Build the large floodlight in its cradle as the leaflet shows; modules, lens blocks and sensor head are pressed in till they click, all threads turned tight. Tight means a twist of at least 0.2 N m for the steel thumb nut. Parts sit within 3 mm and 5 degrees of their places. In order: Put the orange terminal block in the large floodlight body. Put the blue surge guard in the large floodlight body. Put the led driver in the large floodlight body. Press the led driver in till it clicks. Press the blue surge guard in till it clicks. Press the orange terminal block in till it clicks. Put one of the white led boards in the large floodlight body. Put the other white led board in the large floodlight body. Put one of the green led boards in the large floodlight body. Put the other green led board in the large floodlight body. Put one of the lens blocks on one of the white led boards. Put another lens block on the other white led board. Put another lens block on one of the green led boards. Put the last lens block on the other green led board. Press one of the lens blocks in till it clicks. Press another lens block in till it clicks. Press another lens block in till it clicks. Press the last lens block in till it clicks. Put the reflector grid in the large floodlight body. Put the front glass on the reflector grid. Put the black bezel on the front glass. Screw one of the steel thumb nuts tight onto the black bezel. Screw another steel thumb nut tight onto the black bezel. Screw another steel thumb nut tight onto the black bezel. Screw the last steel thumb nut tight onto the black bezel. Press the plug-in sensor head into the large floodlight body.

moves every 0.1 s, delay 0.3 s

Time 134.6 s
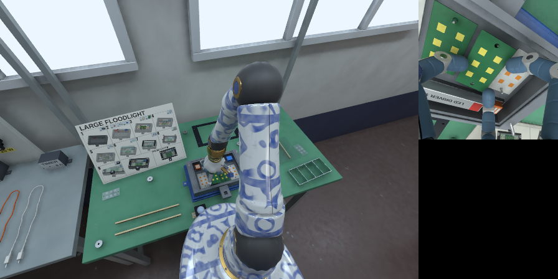C550 R502689351492600496405491471050t500465636i527517636m473517636e524552327

hold
hold
R499496499499500501500
R499493498
R499494499500500501500
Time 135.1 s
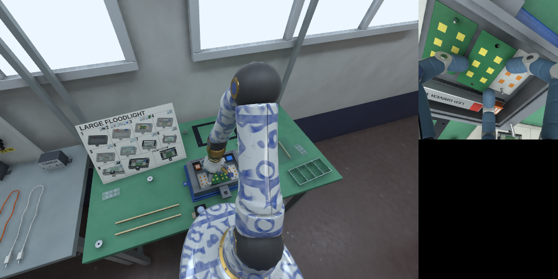C550 R502689351493600497405492470050t500465636i527517636m473517636e523551326

R499497500500500501500
hold
hold
R500501500
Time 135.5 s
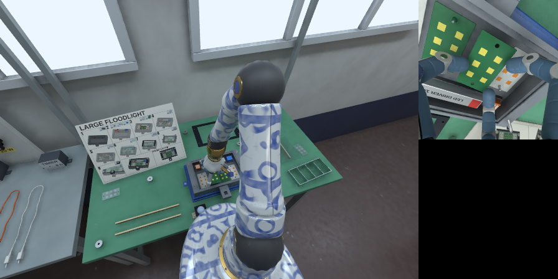C550 R502687350492600496405491470050t500465636i527517636m473517636e524550325

R500502500500500499500
R501504501501499497500
R500505501
R500505500500500499500
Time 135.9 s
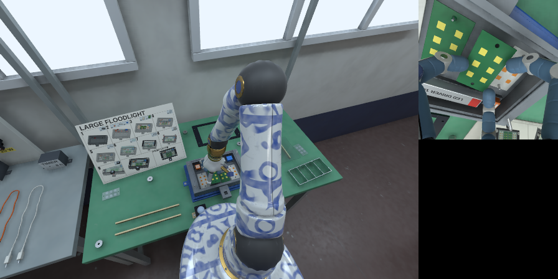C550 R502687350491600496405490470050t500465636i527517636m473517636e525550325

R501506500
R500505500
R500498500
hold
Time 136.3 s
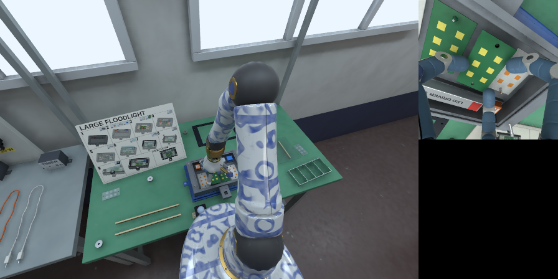C550 R502689351494600496405493470050t500465636i527517636m473517636e522551326

hold
hold
hold
hold
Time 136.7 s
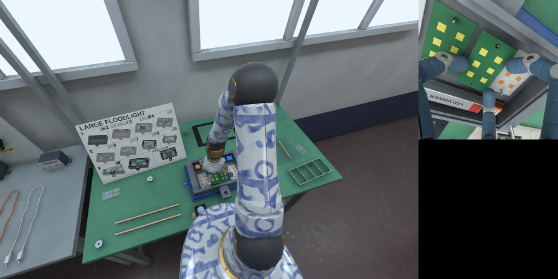C550 R502689351494600496405493470050t500466636i527517636m473517637e521551327

Rt500504498i499498499m501498499
Rt500502499i501499500m499499500
Rt500500501i504500501m497500501
Rt500498502i505501502m495501502
Ri505501502m495501502
Ri504501502
Ri502501501m499501501
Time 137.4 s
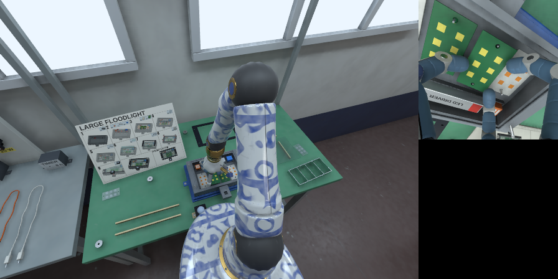C550 R502689351494600496405493470051t500465636i527518637m472517637e521551327

R500499500
R500497500t500499501
R500495500
R500492500
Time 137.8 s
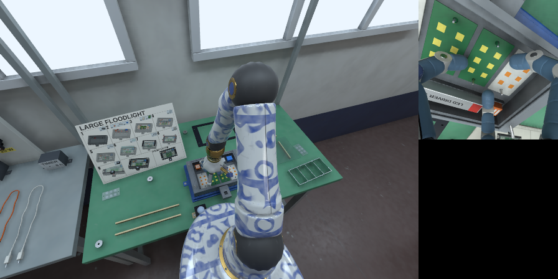C550 R502689351494600496405493470058t500464638i533519639m468518639e521551327

R500487500
R500485500
R500490500
R500496500
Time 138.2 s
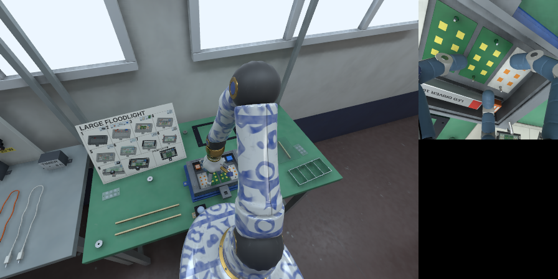C550 R502687351494600496405493470059t500463639i533519639m468519639e522550325

R500499500
hold
hold
R500492500500499500500
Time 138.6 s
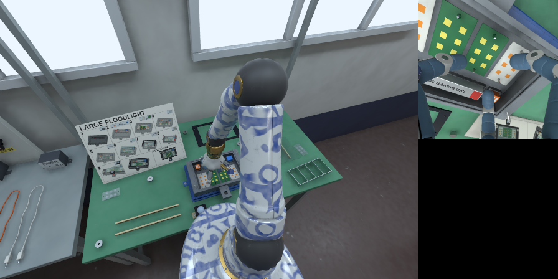C550 R502683351494600496405493470059t500463639i533519639m468519639e523547322

R497483499500498500500
R487478497500495500500
R473479496501491500500
R458487494501486500500
R447497491501482500500
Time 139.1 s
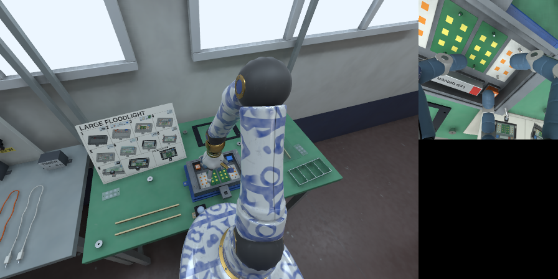C550 R501679350494600496405493468059t500463639i533519639m468519639e524545319

R442504490501479500500
R442508489501477501500
R443510490502475501500
R442510490502474500500
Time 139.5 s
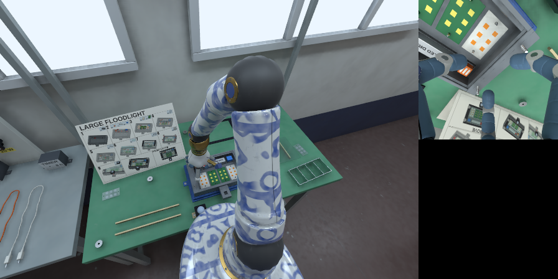C550 R485674348495600497414494450059t500463639i533519639m468519639e517543315

R442510489502473500500
R442510489502473500500
R443509490502473500500
R443509490501473500500
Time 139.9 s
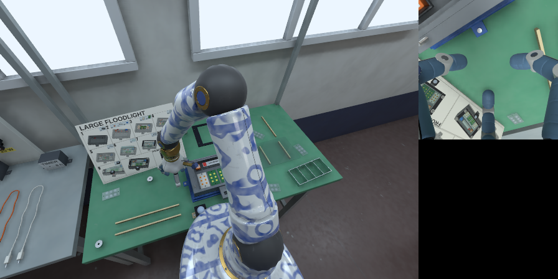C550 R460678343497600497438496422059t500463639i533519639m468519639e503550319

R442510490501472500500
R442510490502474500500
R443509490502476500500e465531497
R443509489501477501500e465534495
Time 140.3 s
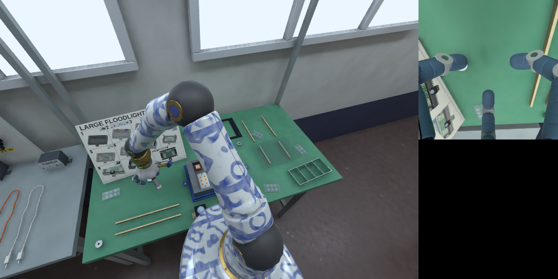C550 R434682338498600498475498403059t500463639i533519639m468519639e488560323

R446509490501480501500
R451508492501483500500
R459507493501487500500
R467506495501491501500
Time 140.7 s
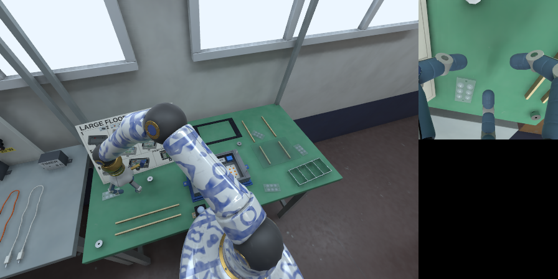C550 R409686334500600499512499401059t500463639i533519639m468519639e473575322

R475504496501495501500
R482502497500497501500
R491501499
hold
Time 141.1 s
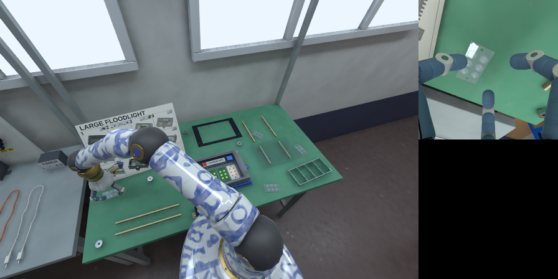C550 R391689331500600500533500405059t500463639i533519639m468519639e462590318

hold
hold
R500506500501500500500
R500512500502500500500
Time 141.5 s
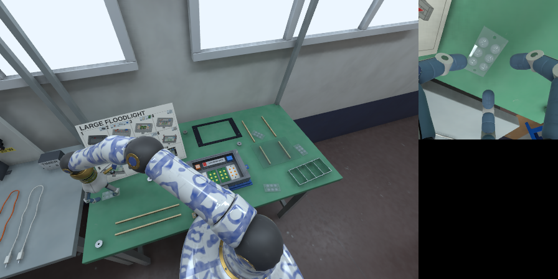C550 R386690330500600500535500406059t500463639i533519639m468519639e459594316

R500517500502500501500
R501518501502500501500
R501514501502500501500
R500509500
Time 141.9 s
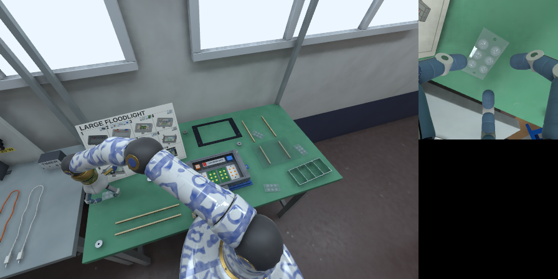C550 R386693330500600501535501406059t500463639i533519639m468519639e458596316

R500505500
hold
hold
R500502500t500503497i498499499m501499499
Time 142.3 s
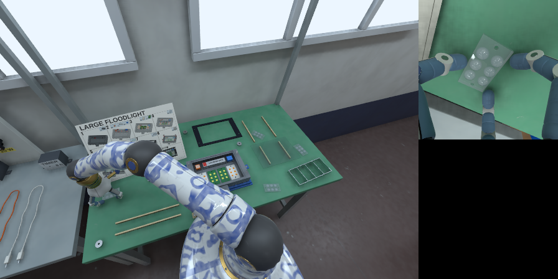C550 R386699330499600503535503406059t500463639i533519639m468519639e457598315

R500503500t500504498i495497499m504497499
R500503500t500506498i492495498m508495498
Rt500504499
Rt500502499i496498499m504497499
Ri497498499m503498499
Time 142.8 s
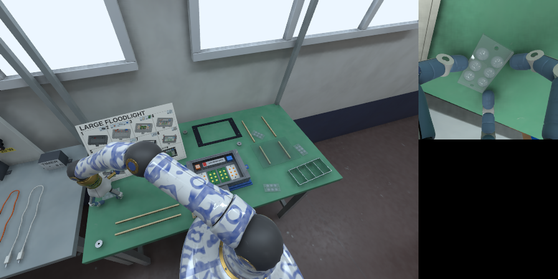C550 R386700330499600503535503406056t500465637i532518638m468519638e457599315

R501502501
R501503501t500503498i497498498m503498498
R500504501
Rt500504498i497498498m503498498
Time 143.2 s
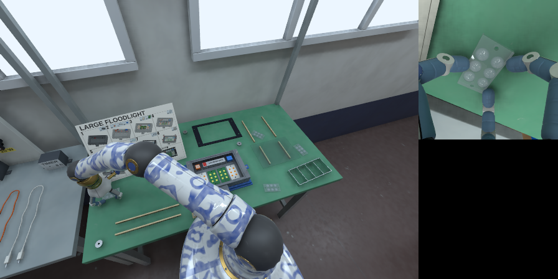C550 R386700330499600503535503406050t500466637i528517637m472517637e457599315

Rt500504498i497497498m503497498
hold
hold
R501496500
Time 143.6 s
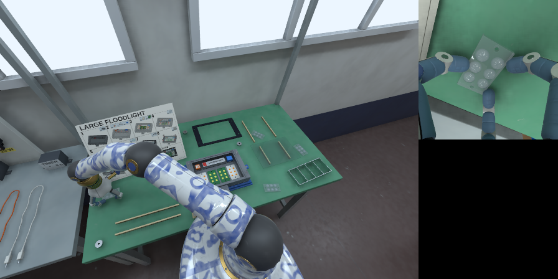C550 R386700330498600503535503406050t500466636i528517635m472517635e457599315

R504488500501501500500
R514481502500504501500t500504498i497497498m503497498
R525478504499507501500
R538479507499512502500
R549481508498516502500t500504498
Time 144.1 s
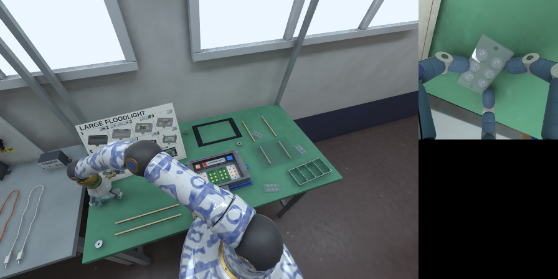C550 R387698330499600504534504406048t500467635i526516635m474516635e458597315

R556482509497520503500i499498499m501498499
R557484509496523503500
R558485509496525503500
R558486509495527503500
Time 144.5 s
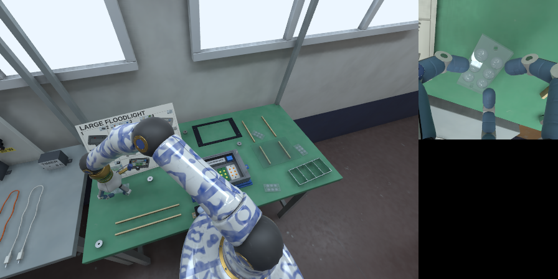C550 R402690333496600503518504402047t500466635i525516634m474516634e469578320

R559486509494528503500
R559485509494529503500
R558485509494529503500
R558486509493529503500
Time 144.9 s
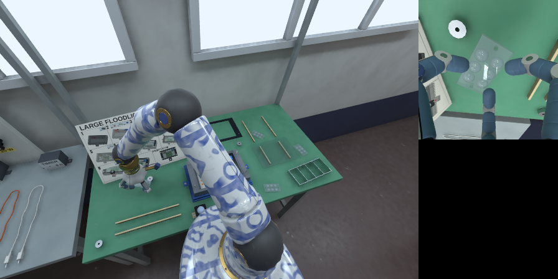C550 R427683336490600500481498402047t500466635i525516634m474516634e486561322

R559486509493528503500
R559486509493527502500
R559488509493526502500
R558493509493524502500
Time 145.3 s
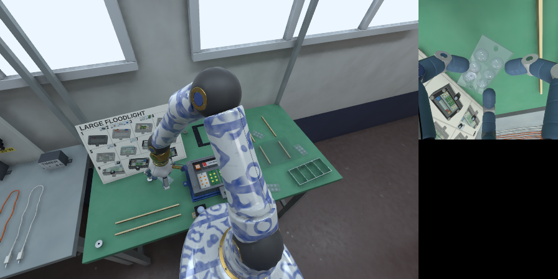C550 R452677340484599497442488420047t500466635i525516634m474516634e506550320

R552504508493520501500
R544515507494516500500
R529524505496512500500
R515529503497509500500
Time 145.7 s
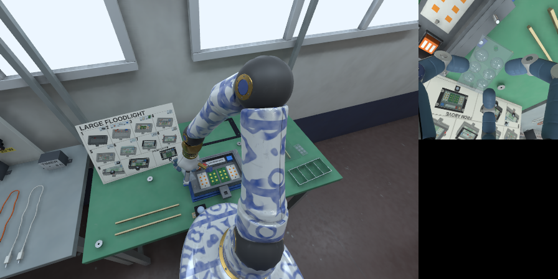C550 R477672344479598495416479450047t500466635i525516634m474516634e525544317

R505525501499505500500
R501518500500503500500
R501509499
hold
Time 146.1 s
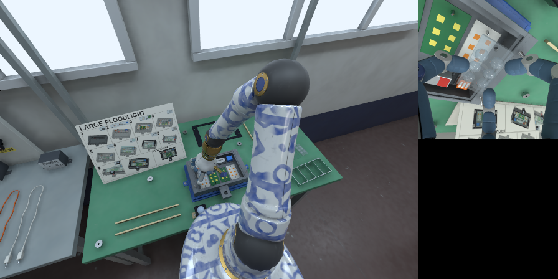C550 R490681346476597492408475469047t500466635i525516634m474516634e533549324

R500500500500500499500
hold
hold
hold
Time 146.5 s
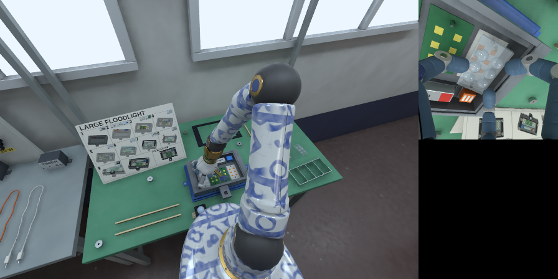C550 R491686346476597492408475471047t500466635i525516634m474516634e533552327

R499501500500500499500
R498504501500499497500
R498505501500499497500
R499505500
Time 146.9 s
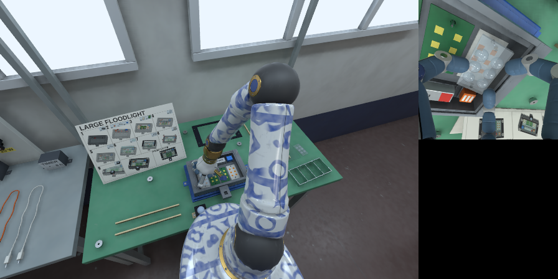C550 R491686346476597492407475471047t500466635i525516634m474516634e532552327

R500505499
R500504500
R500502500
R500499500
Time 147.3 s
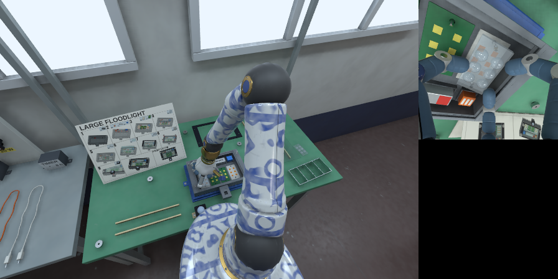C550 R490688346480598492407478471047t500466635i525516634m474516634e528553329

hold
hold
hold
hold
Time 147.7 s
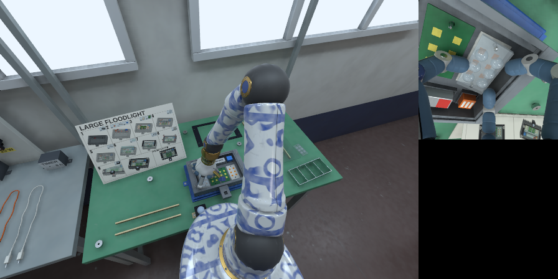C550 R490689346479598492407478471047t500466635i525516634m475516633e528554329

hold
Rt500502499i500499500m500499500
Rt500501500i500499500m500499500
Rt500499501i501500500m499500500
Ri502501500m498501500
Rt500497503i503502500m497502500
Rt500499501
hold
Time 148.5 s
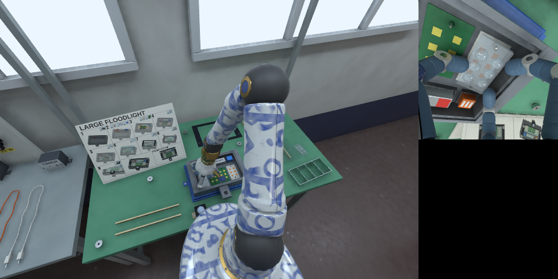C550 R490689346480598492407478471047t500466635i525516634m475516634e528554329

R500499500t500501499m498501501
R499498500m498501501
R499495500
R500491500m500501500
R500486499
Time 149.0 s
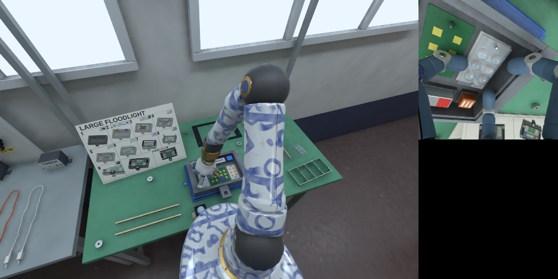C550 R490689346480598492407478471052t500464636i528518634m472517634e528553329

R500486499t500501499i502500502m499500501
R500491500m499499501
R500496500i501499501
hold
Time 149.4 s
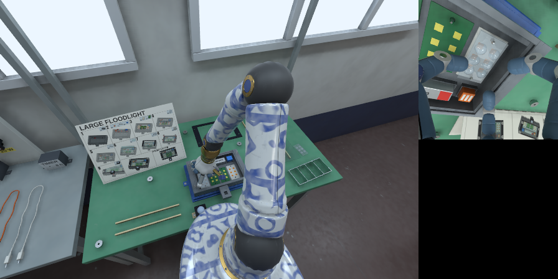C550 R490685346480598492407478471053t500465636i528518634m471518634e529551326

hold
R505494502499501500500t500499501i501501502m499501502
R513488504499504500500t500498503i503502504m497502504
R526487507499509499500
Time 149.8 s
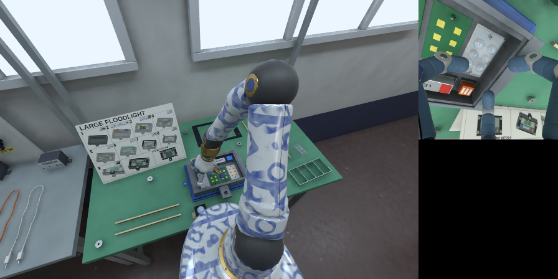C550 R490683346480598492407478471053t500466635i530517635m470517635e529549324

R537488511498514497500
R548488515496521496500m500500501
R556488516496527495500
R559489512496532494500t500499500
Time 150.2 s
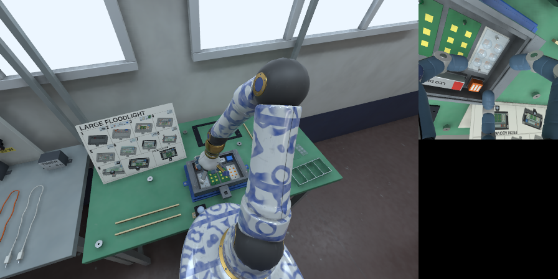C550 R496679348480598493405479477058t500464638i532519638m467519638e533547321

R560489507496535494500t500498501
R561489502496537493500
R561490495497538493500
R559490488498539493500
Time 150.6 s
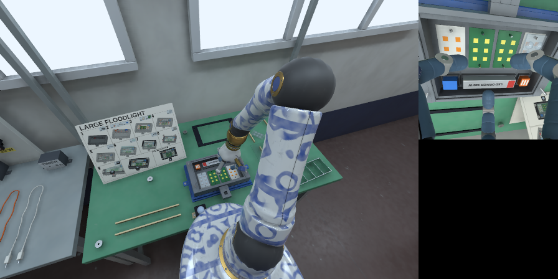C550 R519674354484599494403485517059t500464638i533519639m467519639e539544315

R559491482498539494500
R558497479498537494500
R556507478499535494500
R545523482500531495500
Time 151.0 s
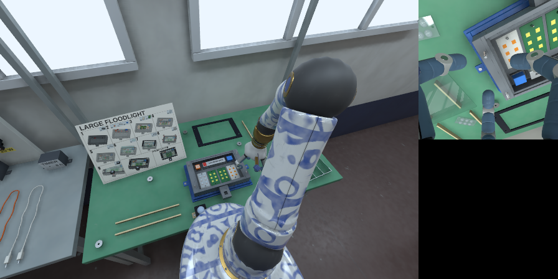C550 R546669353490599497427495568060t500462639i533519639m467519639e542541309

R532536487500526496500
R518540492500520497500
R507537496500515497500
R501528499500509497500
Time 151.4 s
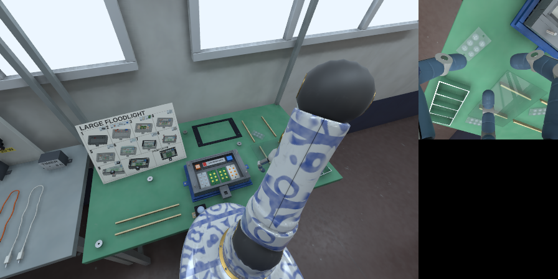C550 R569673345496600499471500596060t500462639i533519639m467519639e548542308

R500519500500505498500
R500510500
hold
hold
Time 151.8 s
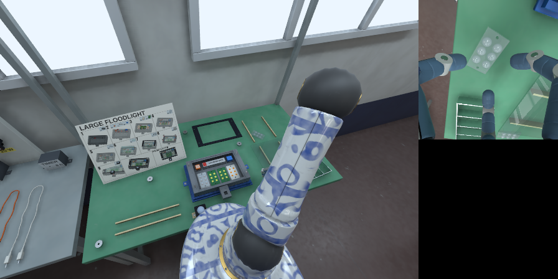C550 R574688342499600499495501600060t500462639i533519639m467519639e554550319

hold
R498506502
R497513503
R497517503499500500500
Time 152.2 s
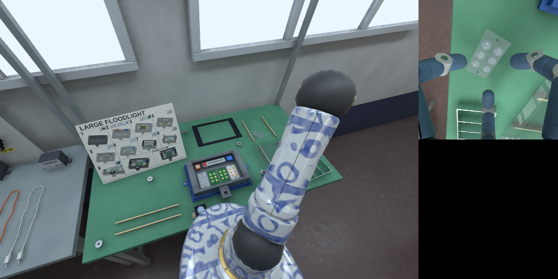C550 R574691342500600499497501600060t500462639i533519639m467519639e554552321

R498518502498500500500
R499514501
R500509501
R500505500
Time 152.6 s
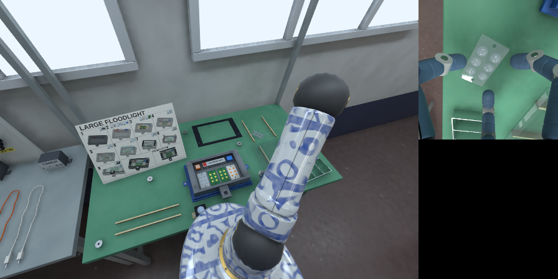C550 R572696343500600498496502600060t500462639i533519639m467519639e556556324

hold
hold
Rt500502498i497498498m503498497
R500503499t500503499i497498500m503499500
